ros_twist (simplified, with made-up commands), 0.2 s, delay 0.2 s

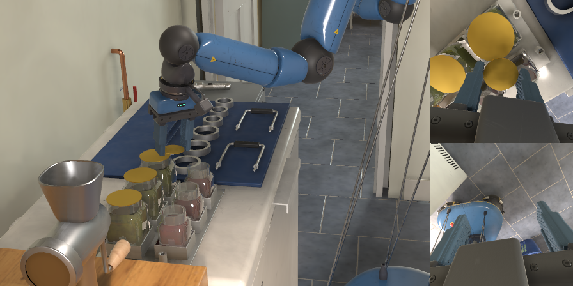R 506 -352 85, 0 0 -100, 0 -100 0, 94. L 294 617 142, 19 -3 -98, -39 -92 -5, 47. Base. Camera -558 1522 677, 58 -71 -40, -79 -62 -5

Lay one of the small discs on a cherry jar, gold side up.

right_twist: {linear: {x: 0.000, y: 0.000, z: 0.000}, angular: {x: 0.00, y: 0.00, z: 0.00}}
right_gripper: {position: 0.094}
left_twist: {linear: {x: -0.179, y: 0.202, z: -0.017}, angular: {x: -0.05, y: 0.01, z: 0.45}}
left_gripper: {position: 0.042}
cmd_vel: {linear: {x: 0.000, y: 0.000}, angular: {z: 0.00}}
